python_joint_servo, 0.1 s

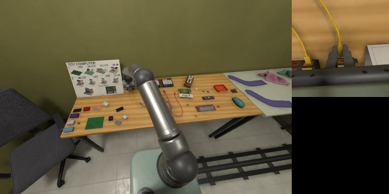R joints -19 59 0 63 0 57 17, 671 221 46, 0 0 -100, -4 100 0, 11. Torso joints 502. Base. Head -6 50. Camera 9 142 729, 64 -7 -77, -11 -99 0
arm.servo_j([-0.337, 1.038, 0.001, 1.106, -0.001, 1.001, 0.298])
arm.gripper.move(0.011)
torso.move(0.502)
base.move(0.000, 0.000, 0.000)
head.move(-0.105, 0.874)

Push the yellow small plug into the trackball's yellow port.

arm.servo_j([-0.335, 1.090, 0.000, 1.045, 0.006, 1.000, 0.312])
arm.gripper.move(0.000)
